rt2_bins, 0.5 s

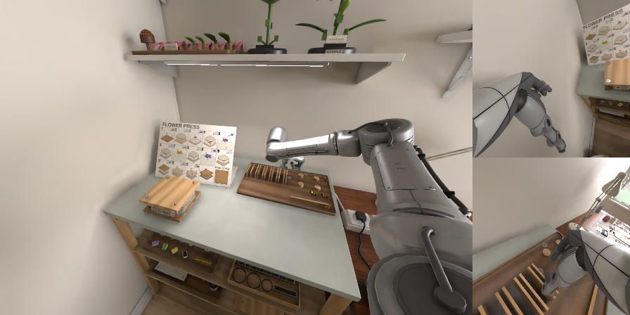R 645 -604 75, 20 -8 -98, -39 -92 -1, 16, tips 16 28 122, 18 74 124, 7 47 80, -11 43 71. L 604 301 379, 0 0 -100, -100 0 0, 104, tips 9 10 133, 25 -112 135, 6 -113 135, -11 -113 131. Base. Head -27 30. Camera 136 -41 556, 77 -39 -51, -45 -89 0

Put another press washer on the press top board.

0 118 63 109 127 129 68 215 128 128 128 128 128 128 128 128 128 128 128 128 128 128 128 128 128 128 0 128 128 128 128 128 128 128 128 128 128 128 128 128 128 128 128 128
